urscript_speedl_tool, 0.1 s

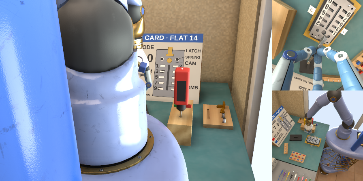R -16 297 726, 0 100 0, -97 0 23, 2, tips 0 -13 147, 6 4 146, -6 4 146. Base. Camera 1197, -1 36 93, 100 4 0

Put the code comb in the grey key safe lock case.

speedl(in_tool([0.168, 0.046, 0.154, 0.00, 0.00, 0.00]), a=5)
rq_move(255)
set_thumb([0.000, 0.000, 0.000])
set_index([0.000, 0.000, 0.000])
set_middle([0.000, 0.000, 0.000])
set_base([0.000, 0.000, 0.00])
